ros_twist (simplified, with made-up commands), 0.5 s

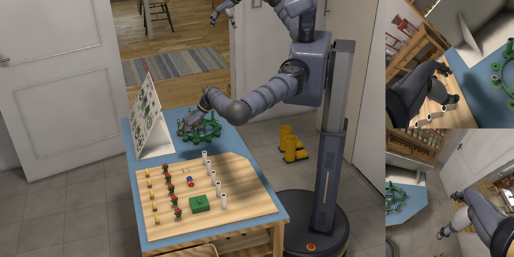R 481 -167 481, 0 0 -100, 100 0 0, 96, tips 15 -12 123, 21 106 124, 4 106 125, -13 107 122, -28 104 102. L 490 322 138, 1 0 -100, -85 -52 0, 60, tips 15 -9 125, 24 -84 125, 6 -84 125, -10 -40 66, -22 -39 59. Base. Camera -154 1746 1161, 35 -77 -54, -93 -36 -8

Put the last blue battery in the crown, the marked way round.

right_twist: {linear: {x: 0.000, y: 0.000, z: 0.000}, angular: {x: 0.00, y: 0.00, z: 0.00}}
right_gripper: {position: 0.096}
right_thumb: {thumb_x: 0.000, thumb_y: 0.000, thumb_z: 0.000}
right_index: {index_x: 0.000, index_y: 0.000, index_z: 0.000}
right_middle: {middle_x: 0.000, middle_y: 0.000, middle_z: 0.000}
right_ring: {ring_x: 0.000, ring_y: 0.000, ring_z: 0.000}
right_little: {little_x: 0.000, little_y: 0.000, little_z: 0.000}
left_twist: {linear: {x: -0.038, y: 0.120, z: -0.006}, angular: {x: 0.00, y: 0.00, z: 1.14}}
left_gripper: {position: 0.060}
left_thumb: {thumb_x: 0.000, thumb_y: 0.000, thumb_z: 0.000}
left_index: {index_x: 0.000, index_y: 0.000, index_z: 0.000}
left_middle: {middle_x: 0.000, middle_y: 0.000, middle_z: 0.000}
left_ring: {ring_x: 0.000, ring_y: 0.000, ring_z: 0.000}
left_little: {little_x: 0.000, little_y: 0.000, little_z: 0.000}
cmd_vel: {linear: {x: 0.000, y: 0.000}, angular: {z: 0.000}}
